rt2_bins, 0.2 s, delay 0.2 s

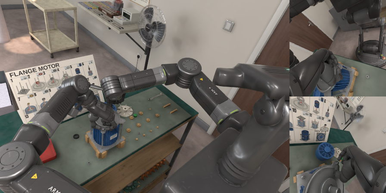R 530 -53 1044, 0 1 -100, 69 -72 -1, 5, tips 17 32 107, 18 62 108, 7 43 74, -10 40 66, -22 39 59. L 434 47 1043, 0 0 -100, 65 76 0, 5, tips 18 -32 106, 18 -62 108, 6 -43 74, -10 -40 66, -21 -39 59. Base. Camera -4 337 1664, 52 -59 -62, -64 -75 17

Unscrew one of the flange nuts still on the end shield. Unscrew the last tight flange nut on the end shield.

0 128 128 128 128 128 128 253 128 132 128 129 124 128 128 128 128 128 128 128 128 128 128 128 128 128 128 128 128 252 128 124 128 129 132 128 128 128 128 128 128 128 128 128 128 128 128 128
